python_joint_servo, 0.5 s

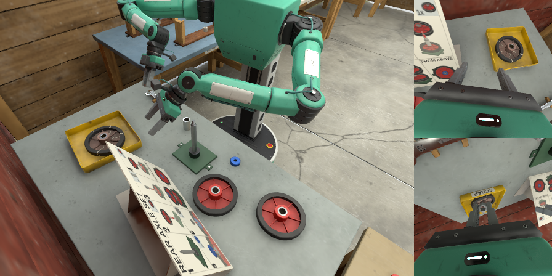R joints 83 62 -85 133 -129 73 -93, 550 -229 163, 62 11 -78, 12 97 23, 18. L joints 80 24 -77 90 -122 60 33, 737 -12 193, 57 -42 -71, -59 -81 0, 72. Torso joints 585. Base. Camera 1113 488 764, -56 -39 -73, -59 81 2
right.servo_j([1.450, 1.076, -1.489, 2.314, -2.244, 1.279, -1.615])
right.gripper.move(0.018)
left.servo_j([1.402, 0.425, -1.339, 1.577, -2.121, 1.043, 0.568])
left.gripper.move(0.072)
torso.move(0.585)
base.move(0.000, 0.000, 0.000)

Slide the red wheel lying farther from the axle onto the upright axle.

right.servo_j([1.447, 1.076, -1.491, 2.314, -2.249, 1.278, -1.614])
right.gripper.move(0.000)
left.servo_j([1.395, 0.693, -1.301, 1.795, -2.141, 1.121, 0.692])
torso.move(0.586)
